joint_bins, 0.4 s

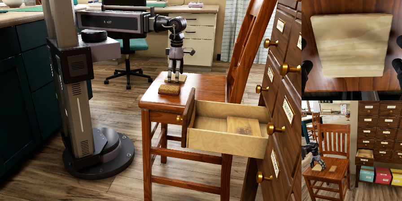R joints 57 3 12 0 -90 78, 318 -416 645, 0 0 -100, -71 -70 0, 120, tips 18 -68 147, 18 68 147, -18 68 147, -18 -68 147. Torso joints 561. Camera -382 -1395 1069, 45 79 -42, 87 -50 -1

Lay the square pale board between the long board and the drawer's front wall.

128 128 128 128 128 128 242 128 128 128 128 128 128 128 128 128 128 128 128 127
